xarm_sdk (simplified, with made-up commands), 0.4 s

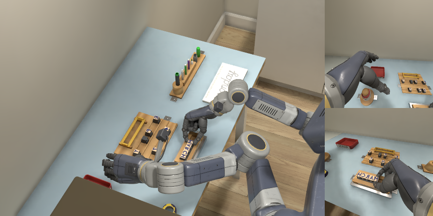R 536 -121 52, -6 57 -82, 99 11 1, 6, tips 16 31 124, 16 60 126, 6 45 62, -10 43 56, -22 42 51. L 559 174 291, 39 -51 -77, -87 -47 -13, 96, tips 15 12 123, 21 -106 124, 4 -106 125, -13 -107 122, -28 -104 102. Camera -46 810 1545, 38 -52 -77, -84 -53 -6
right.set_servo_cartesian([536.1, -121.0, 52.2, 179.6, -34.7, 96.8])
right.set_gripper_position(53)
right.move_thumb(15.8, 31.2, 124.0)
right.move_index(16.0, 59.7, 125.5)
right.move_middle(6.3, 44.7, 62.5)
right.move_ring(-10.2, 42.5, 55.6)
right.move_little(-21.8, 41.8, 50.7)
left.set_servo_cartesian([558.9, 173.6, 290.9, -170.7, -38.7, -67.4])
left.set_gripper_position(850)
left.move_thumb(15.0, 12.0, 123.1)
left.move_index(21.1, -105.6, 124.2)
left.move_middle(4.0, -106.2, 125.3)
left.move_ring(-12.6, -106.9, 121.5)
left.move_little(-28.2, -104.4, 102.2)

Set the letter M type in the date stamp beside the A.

right.set_servo_cartesian([535.5, -120.2, 52.5, 179.9, -35.5, 96.6])
right.set_gripper_position(108)
right.move_thumb(15.6, 26.4, 124.2)
right.move_index(15.4, 64.3, 125.7)
right.move_middle(6.3, 44.7, 62.4)
right.move_ring(-10.4, 42.8, 55.3)
right.move_little(-21.4, 41.8, 50.7)
left.set_servo_cartesian([558.8, 173.6, 290.9, -170.6, -38.8, -67.5])
